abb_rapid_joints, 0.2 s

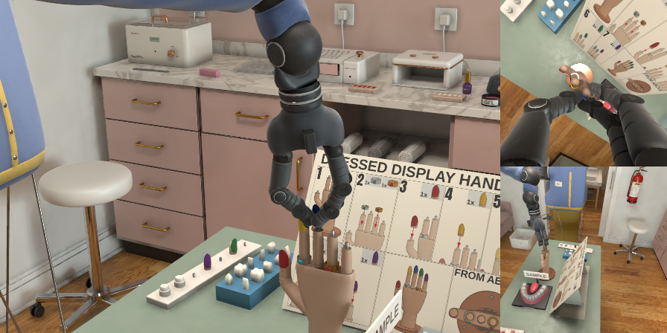R joints 111 24 -110 89 -70 19 125, 864 -52 258, 6 14 -99, 85 51 13, 0, tips 0 -12 176, 15 17 179, -15 0 174. Torso joints 715. Camera 1250 -1059 715, -42 85 -33, 90 43 -3
MoveAbsJ [110.7,24.3,-109.9,89.3,-69.8,19.0,125.0], vmax, fine, tool0;
g_MoveTo 0.0;
Set_thumb [0.0,-11.8,175.6];
Set_index [15.2,16.6,179.1];
Set_middle [-15.2,-0.2,173.9];
Set_torso [715.0];

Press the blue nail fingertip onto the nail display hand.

MoveAbsJ [110.3,24.2,-110.0,89.1,-69.6,18.7,125.0], vmax, fine, tool0;
Set_thumb [0.0,4.3,168.3];
Set_index [15.2,-7.5,168.1];
Set_middle [-15.2,-5.5,171.4];
